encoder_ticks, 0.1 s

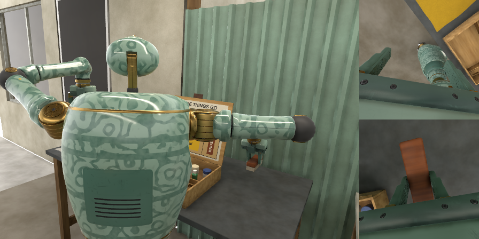R joints 88 99 -93 116 91 -80 81, 385 -540 145, 28 -21 -94, -58 -82 1, 41. L joints 136 57 -109 103 154 -121 87, 449 307 354, 0 0 -100, 0 -100 0, 110. Torso joints 320. Base. Camera -697 -141 599, 97 -2 -23, -1 -100 4
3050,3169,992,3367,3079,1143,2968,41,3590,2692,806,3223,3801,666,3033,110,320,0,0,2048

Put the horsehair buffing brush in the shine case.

3047,3136,1000,3345,3079,1153,2947,34,3590,2692,806,3225,3801,666,3034,110,320,3,9,2025
